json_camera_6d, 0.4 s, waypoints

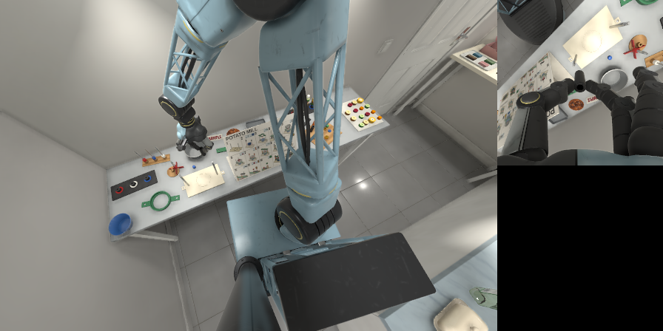R -225 -83 778, 1 45 89, -95 -26 15, 15, tips 0 -21 175, 30 97 176, 0 18 178, -30 97 176. Base. Camera 983, 0 -45 -89
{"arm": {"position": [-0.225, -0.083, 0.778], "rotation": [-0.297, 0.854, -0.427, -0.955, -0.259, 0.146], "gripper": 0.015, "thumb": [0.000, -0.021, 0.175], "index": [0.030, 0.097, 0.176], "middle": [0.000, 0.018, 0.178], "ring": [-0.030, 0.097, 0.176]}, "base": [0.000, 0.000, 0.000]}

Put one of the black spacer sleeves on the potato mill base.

{"arm": {"position": [-0.354, -0.017, 0.768], "rotation": [-0.345, 0.837, -0.425, -0.938, -0.306, 0.159], "gripper": 0.000, "thumb": [0.000, -0.011, 0.173], "index": [0.030, 0.096, 0.176], "middle": [0.000, 0.003, 0.172], "ring": [-0.030, 0.096, 0.176]}, "base": [0.000, 0.000, 0.000]}
